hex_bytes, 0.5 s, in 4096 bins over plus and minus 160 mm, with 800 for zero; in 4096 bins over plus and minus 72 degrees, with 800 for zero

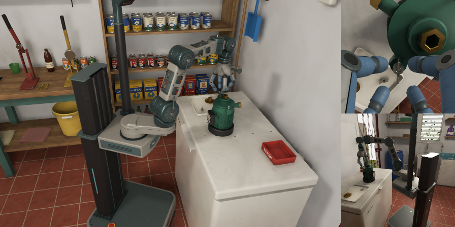R 292 685 1325, 0 100 0, -100 0 -5, 44, tips 0 -32 158, 32 0 157, 0 31 158, -32 0 157. Base. Camera 927, 0 54 84, 100 -1 0

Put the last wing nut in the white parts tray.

7FA7FB7E580B7F6839A6E80078F8018708007FE800872801791800802800800800
